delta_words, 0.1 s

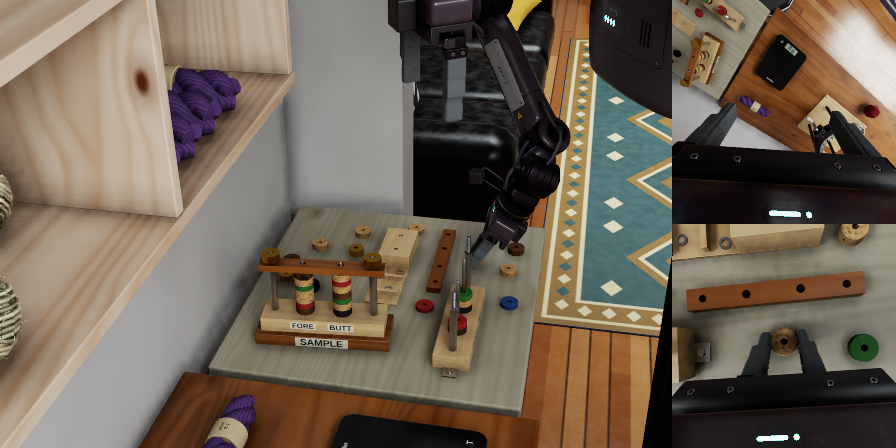R 224 997 1569, -48 87 13, 25 0 97, 30. L 90 428 1023, 0 100 0, 31 0 -95, 110. Base. Camera 1014, -2 50 86, 100 4 0

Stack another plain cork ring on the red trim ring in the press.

R up 5 near 5 close 30 L right 0 tipaway 0 B500500500
